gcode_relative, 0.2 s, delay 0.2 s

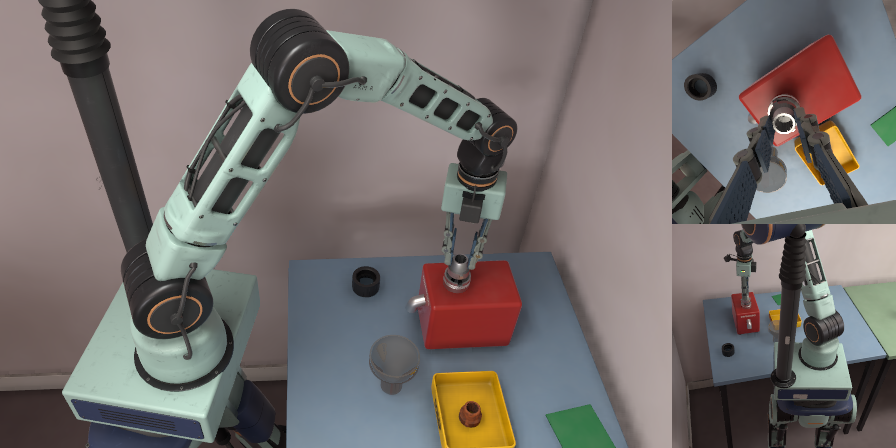R 442 296 217, 0 0 -100, 100 -8 0, 29. Base. Camera 358 -506 1049, -13 70 -70, 98 18 0

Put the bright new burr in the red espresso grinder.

G91 G1 X0.3 Y-1.4 Z-4.5 A0.0 B0.0 C0.0 S0.4
